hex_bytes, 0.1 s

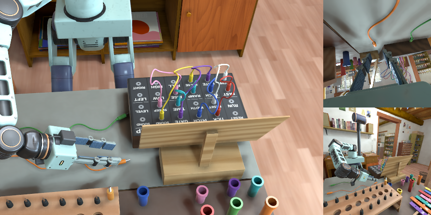R -101 871 572, 80 54 28, -35 3 94, 42. Base. Camera 933, 4 76 65, 100 -5 0

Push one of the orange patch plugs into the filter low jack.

80180580D800800800B13800800800
